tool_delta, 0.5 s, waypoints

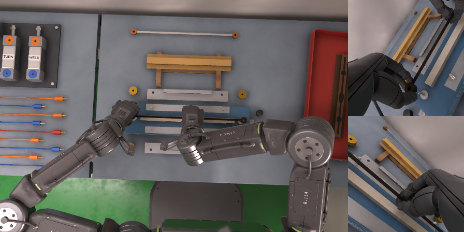R 37 1151 118, 0 100 0, 3 0 100, 0, tips 13 37 104, 20 43 106, 5 42 104, -9 35 47, -18 35 43. L -133 1141 125, 0 100 0, -46 0 -89, 12, tips 13 -25 104, 20 -50 106, 5 -50 105, -9 -36 47, -18 -35 43. Base. Camera 1240, 0 99 11, 100 0 0

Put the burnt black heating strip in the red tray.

R500501498500500500501t501511496i498494498m500497498r500500500l500499500 L500500499500500500512t500506499i501491500m500491500r500500501l500500501 B500500500
